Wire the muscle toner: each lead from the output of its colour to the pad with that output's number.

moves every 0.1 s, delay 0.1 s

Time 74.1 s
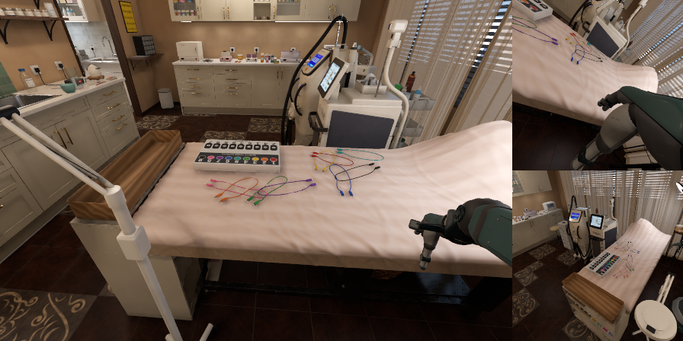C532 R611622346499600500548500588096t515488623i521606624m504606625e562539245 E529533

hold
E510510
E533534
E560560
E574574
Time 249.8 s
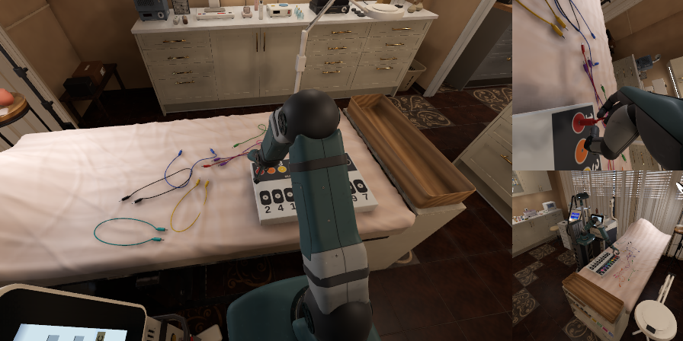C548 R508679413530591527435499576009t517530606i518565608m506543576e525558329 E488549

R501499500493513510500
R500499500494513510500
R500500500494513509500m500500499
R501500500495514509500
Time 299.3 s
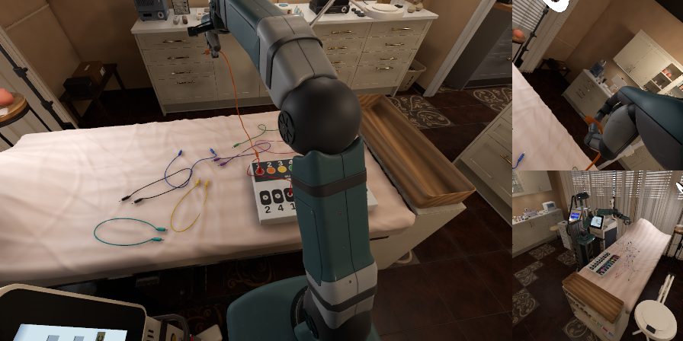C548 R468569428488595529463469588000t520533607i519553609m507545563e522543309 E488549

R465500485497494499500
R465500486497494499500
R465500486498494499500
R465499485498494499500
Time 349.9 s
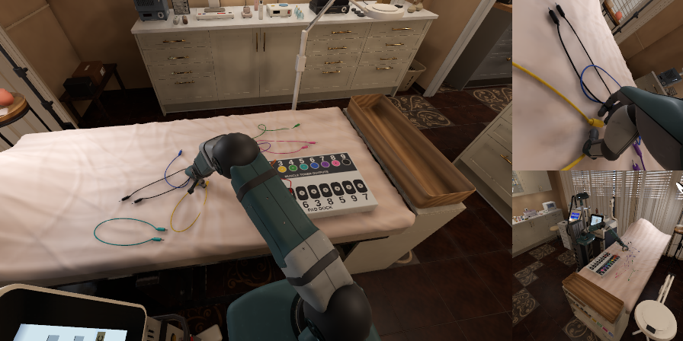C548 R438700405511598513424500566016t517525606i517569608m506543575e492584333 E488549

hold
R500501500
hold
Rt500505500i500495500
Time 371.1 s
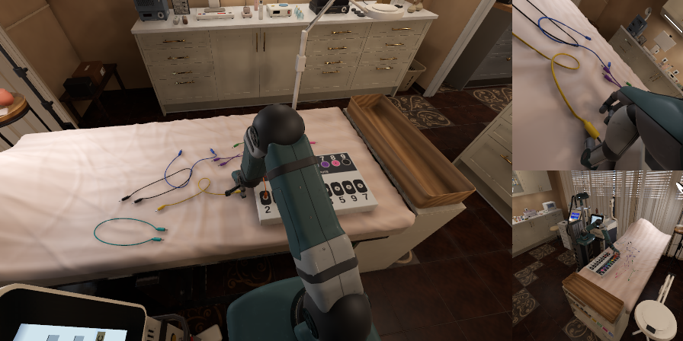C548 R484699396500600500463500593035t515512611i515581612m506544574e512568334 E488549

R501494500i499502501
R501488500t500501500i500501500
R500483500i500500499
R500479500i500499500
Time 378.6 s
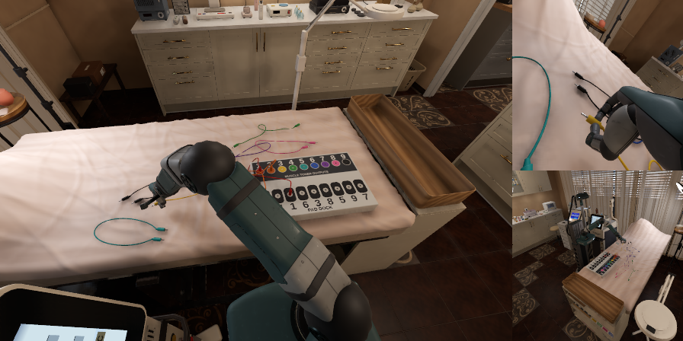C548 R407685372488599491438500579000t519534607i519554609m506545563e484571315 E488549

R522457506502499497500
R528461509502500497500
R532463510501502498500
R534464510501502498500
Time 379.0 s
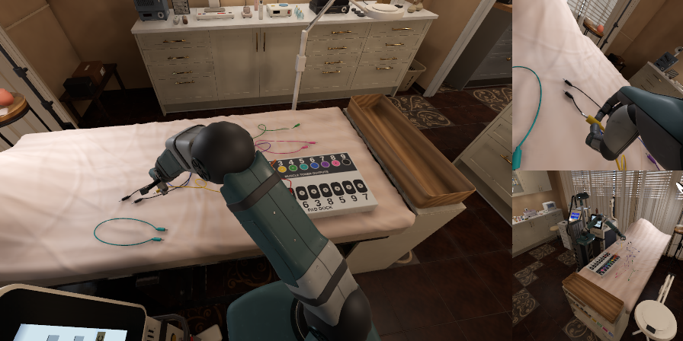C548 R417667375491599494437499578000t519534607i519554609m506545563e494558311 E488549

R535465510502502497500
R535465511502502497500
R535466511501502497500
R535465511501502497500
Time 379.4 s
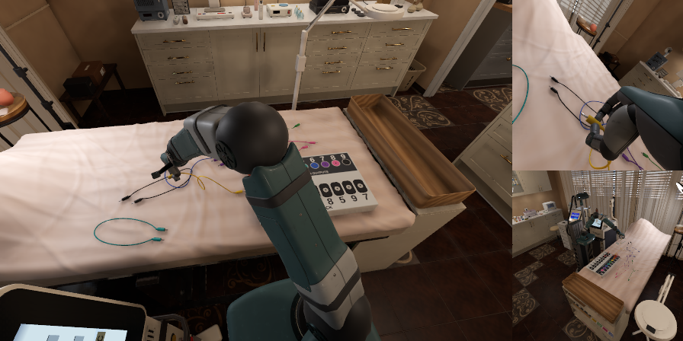C548 R431654379494600496440499580000t519534607i519554609m506545563e503550308 E488549

R535465511501502497500
R534464511502503498500
R533463510501503498500
R531461509501503498500
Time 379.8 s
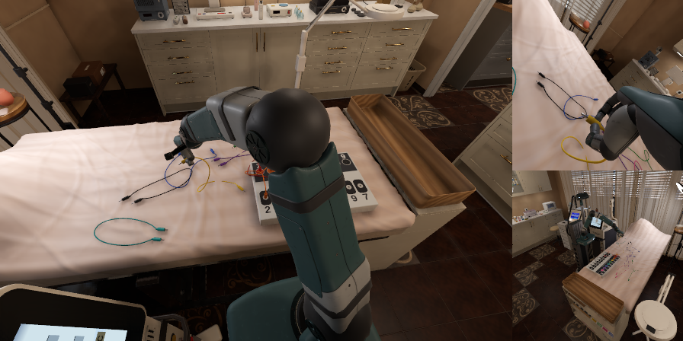C548 R445638384497600499442499582000t519534607i519554609m506545563e513542302 E488549

R529459508501503498500
R525457506
R522455505500503499500
R520454504500503499500
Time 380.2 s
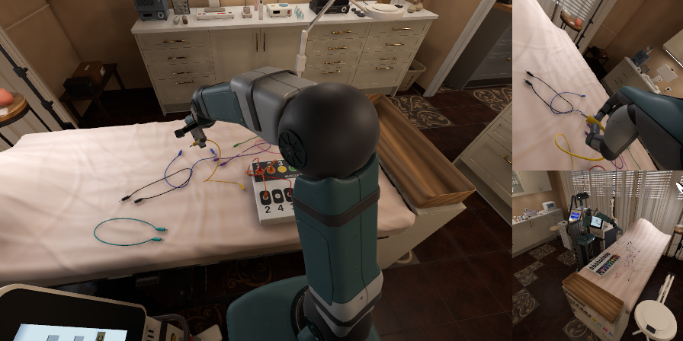C548 R457621387499600500446499584000t519534607i519554609m506545563e522537295 E488549

R519453504500503499500
R517453503500503500500
R516455503500503500500
R513457502500502500500
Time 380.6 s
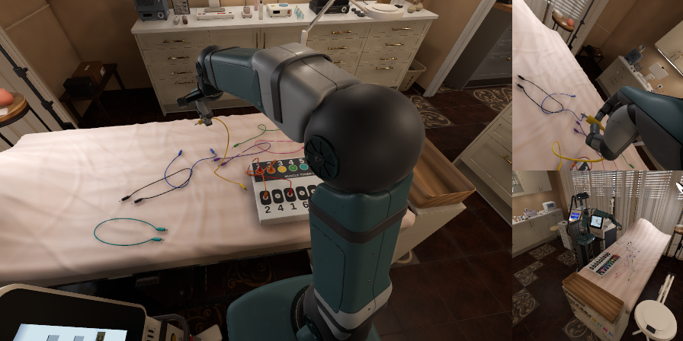C548 R466598388500600501450499587000t519534607i519554609m506545563e528534288 E488549

R507460501
R502464501
R500467501
R500469500
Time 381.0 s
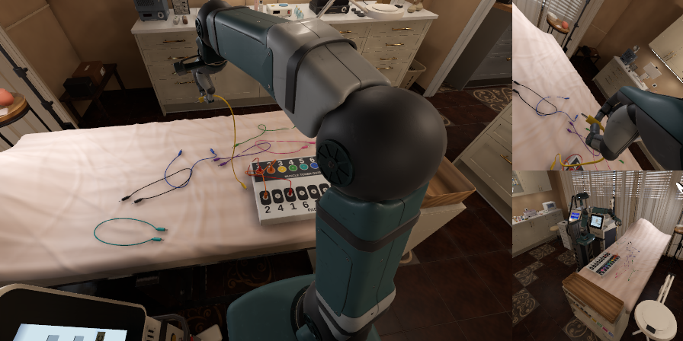C548 R468583388500600501452499588000t519534607i519554609m506545563e528534287 E488549

R501470500
R500471500
R500472501
R500478500
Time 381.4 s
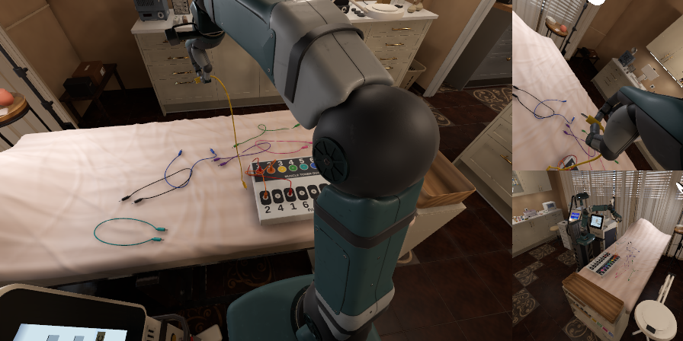C548 R468570388500600501452499588000t519534607i519554609m506545563e528534288 E488549

hold
R500498500
hold
hold
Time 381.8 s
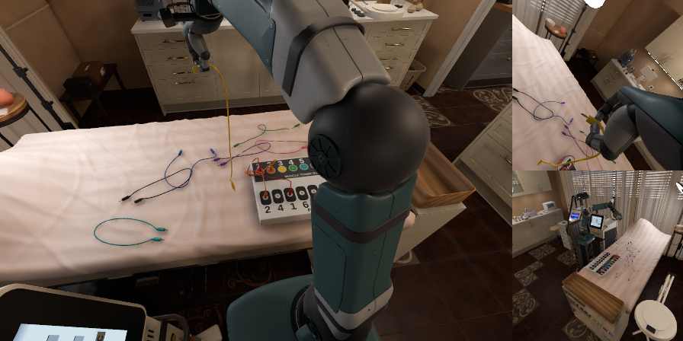C548 R468564388500600501452499588000t519534607i519554609m506545563e527535289 E488549

hold
Rt501521486i506476479
R497498498499500500500
R494495495499499500500
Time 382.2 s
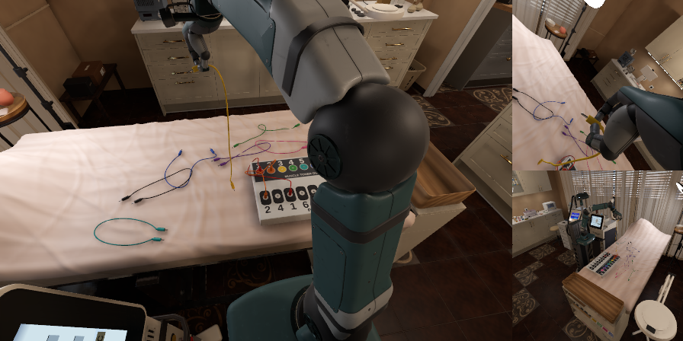C548 R468564388500600501452499588000t518534607i519554609m506545563e527535289 E488549

R489493491500497500500
R484493486500495500500
R481494482500495500500
R480495481500495500500
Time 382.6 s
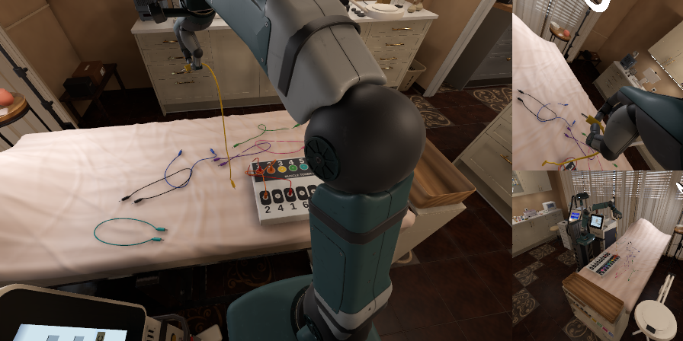C548 R464562385500600500448500585000t518534607i519554609m506545563e526535289 E488549

R480496480500494500500
R480497480500494500500
R480499481499494500500
R480500480499494500500
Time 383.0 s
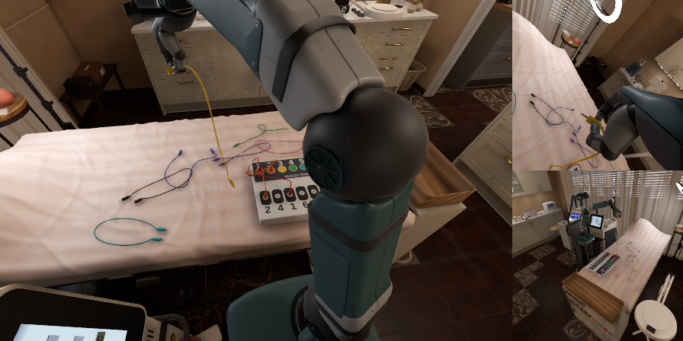C548 R456560376500600500441500581000t518534607i519554609m506545563e525534287 E488549

R480501480500494500500
R480500480500495500500
R480500481500495500500
R481500483500495500500
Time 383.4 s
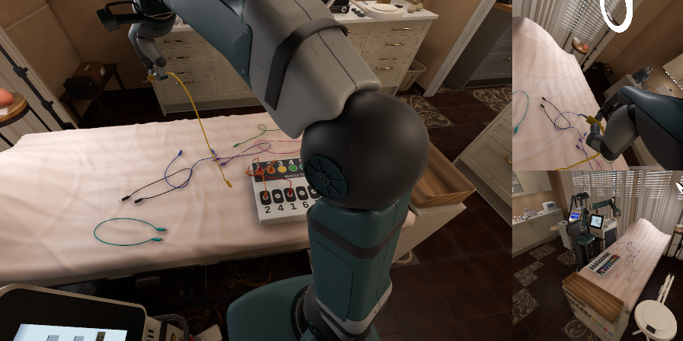C548 R447560368500600500434500575000t518534607i519554609m506545563e524534285 E488549

R486500487500496500500
R491499491
R495499495t501520487
R498500498500500500500
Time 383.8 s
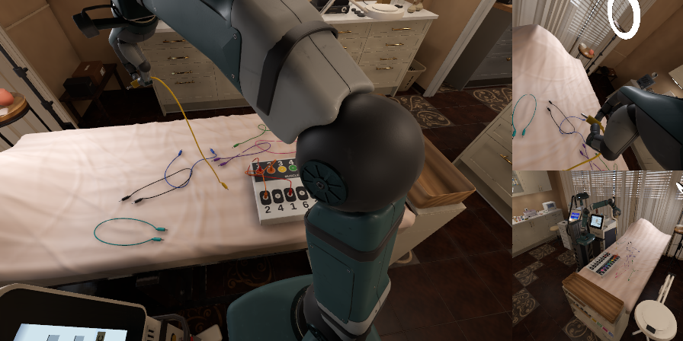C548 R441560363500600500430500572000t518534607i519554609m506545563e523534284 E488549

hold
R500500499500500500500
hold
R500499500
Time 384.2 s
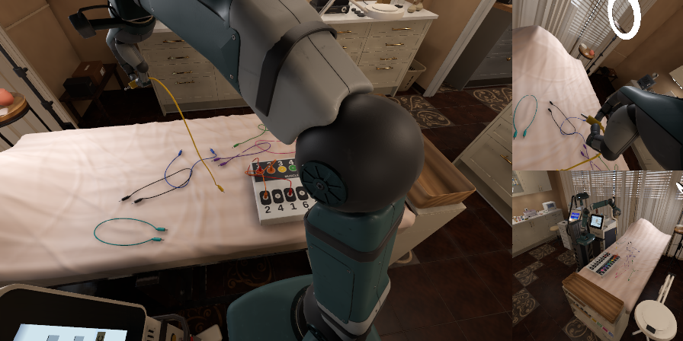C548 R441560362500600499430500571000t517534607i519554609m506545563e523534284 E488549

hold
hold
hold
hold
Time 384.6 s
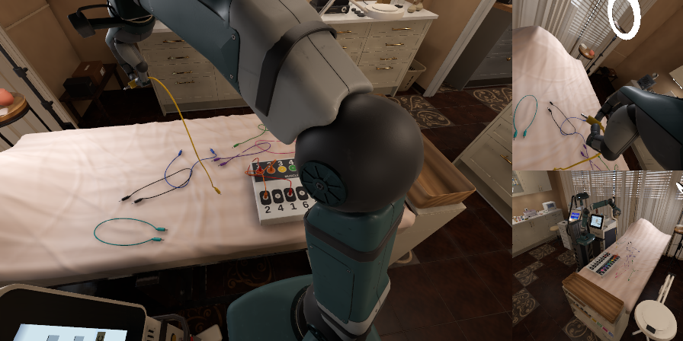C548 R441560362500600499430500571000t517534607i519554609m506545563e523534284 E488549

hold
hold
hold
hold
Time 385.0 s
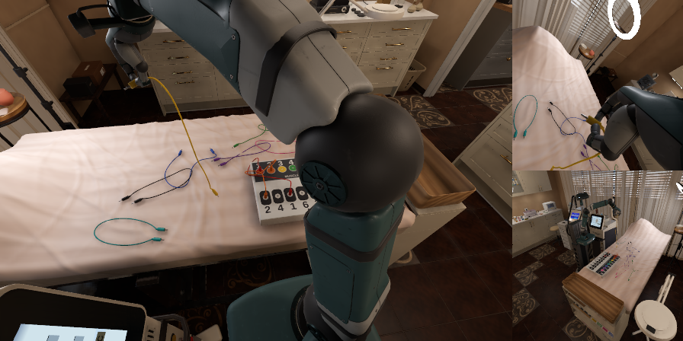C548 R441560362500600499430500571000t517534607i519554609m506545563e523534284 E488549

hold
hold
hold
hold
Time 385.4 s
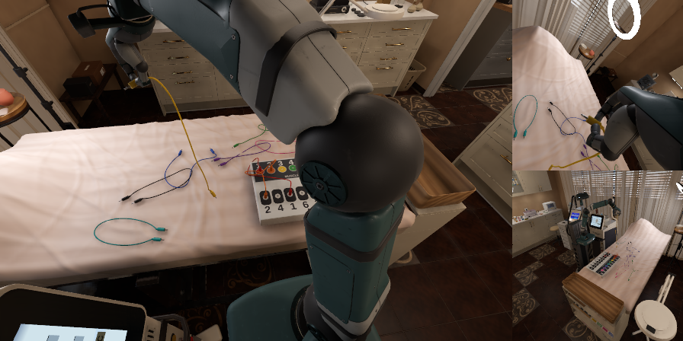C548 R441560362500600499430500571000t517534607i519554609m506545563e523534284 E488549

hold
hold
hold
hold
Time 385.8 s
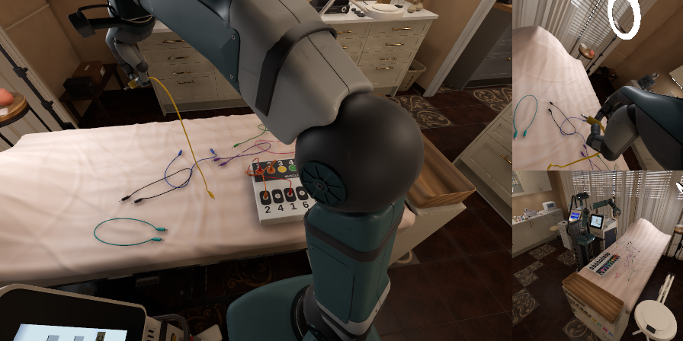C548 R441560362500600499430500571000t517534607i519554609m506545563e523534284 E488549

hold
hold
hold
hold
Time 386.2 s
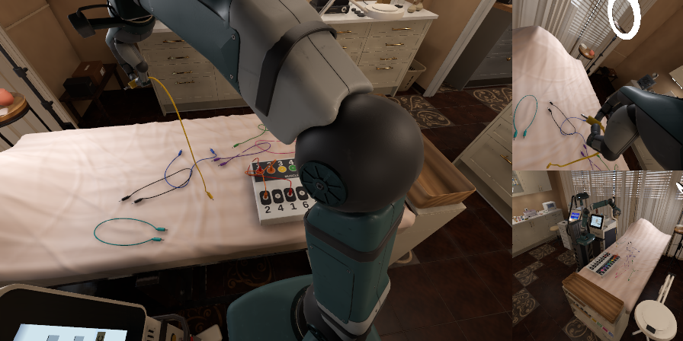C548 R441560362500600499430500571000t517534607i519554609m506545563e523534284 E488549

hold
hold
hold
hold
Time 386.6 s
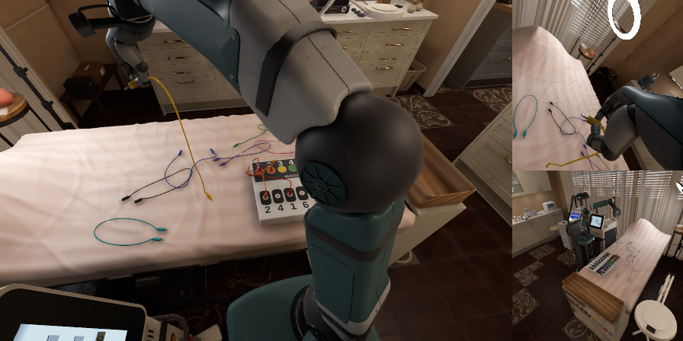C548 R441560362500600499430500571000t517534607i519554609m506545563e523534284 E488549

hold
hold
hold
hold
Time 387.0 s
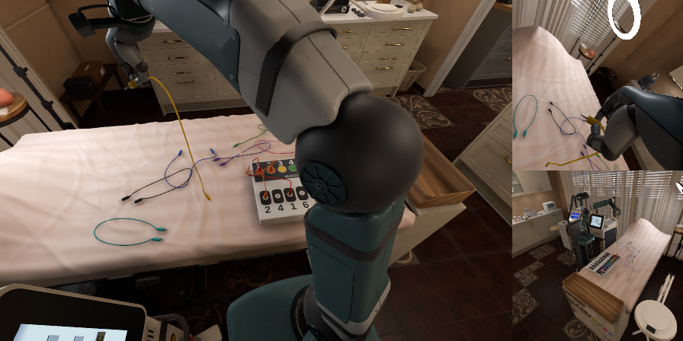C548 R441560362500600499430500571000t517534607i519554609m506545563e523534284 E488549

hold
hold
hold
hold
